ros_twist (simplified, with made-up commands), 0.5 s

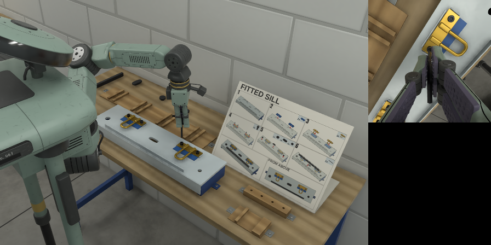R 593 -60 169, 4 -5 -100, -74 -67 0, 5. Base. Camera -156 -898 976, 54 60 -59, 75 -67 1

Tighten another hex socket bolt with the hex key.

twist: {linear: {x: 0.002, y: 0.007, z: 0.011}, angular: {x: 0.00, y: 0.01, z: 2.10}}
gripper: {position: 0.000}
cmd_vel: {linear: {x: 0.000, y: 0.000}, angular: {z: 0.000}}
